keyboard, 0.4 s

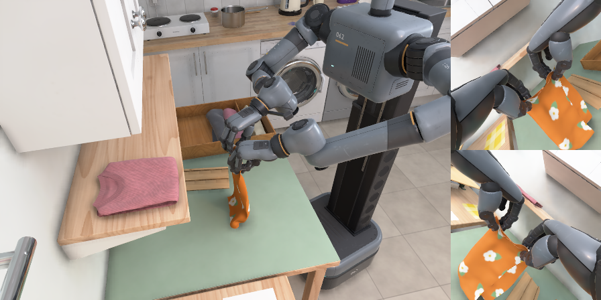R -3 625 751, -30 93 -19, -81 -36 -46, 0, tips 18 42 121, 25 58 124, 6 58 123, -14 43 56. L 16 626 662, -35 93 6, 93 36 -10, 0, tips 17 -41 122, 24 -57 124, 6 -56 123, -14 -43 56. Base. Camera 1699, -3 64 77, 100 5 0

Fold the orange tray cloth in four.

R> d24 f32 w5 k1 j2 L> d23 f32 w4 j2
